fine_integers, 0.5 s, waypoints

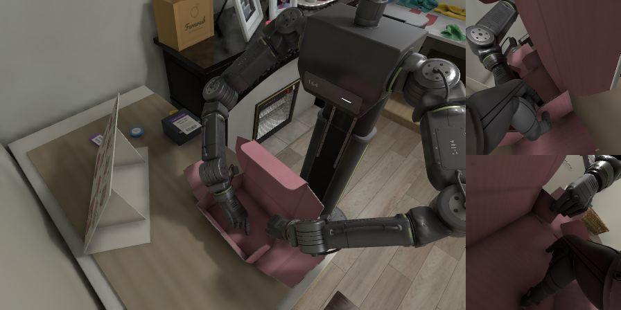R 491 -3 20, 0 0 -100, 4 100 0, 60, tips 14 -11 103, 10 87 104, 5 36 62, -8 34 55, -18 33 50. L 439 125 59, -15 2 -99, 0 100 2, 0, tips 15 -29 90, 16 -41 90, 5 -38 53, -9 -36 47, -18 -35 43. Base. Camera 824 305 824, -48 -49 -73, -73 69 2
49071,-282,1957,-568,-31401,-21,6022,1367,-1092,10291,1003,8731,10402,507,3648,6176,-836,3392,5470,-1820,3271,4967,43915,12465,5864,63,-29862,-247,0,1523,-2911,9034,1647,-4069,9000,518,-3778,5302,-868,-3552,4685,-1834,-3495,4291,0,0,0

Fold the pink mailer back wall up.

48911,-467,1005,-521,-31353,-14,5630,1269,-753,10383,1216,8533,10504,508,3649,6187,-841,3399,5409,-1800,3272,4980,44722,12430,4152,195,-29195,-1025,52,1682,-4707,8027,1966,-2847,8097,512,-3752,5240,-897,-3507,4728,-1800,-3494,4286,-12,6,0
